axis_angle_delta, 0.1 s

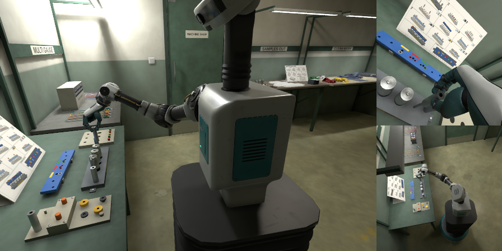R 520 -562 168, 3 0 -100, 99 13 3, 10, tips 16 33 124, 25 56 125, 6 59 125, -10 43 56, -22 42 51. Base. Camera 198 423 555, -16 -91 -38, -98 18 0

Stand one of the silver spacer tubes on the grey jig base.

position: 0.0 0.1 0.1; rotation: 0.05 -1.00 0.06 0.1; gripper: 0.0; thumb: 0.1 1.7 -0.6; index: -0.2 -0.8 -0.3; middle: -0.1 -0.9 -0.4; ring: 0.0 0.0 0.0; little: 0.0 0.0 0.0
base: 0.0 0.0 0.0
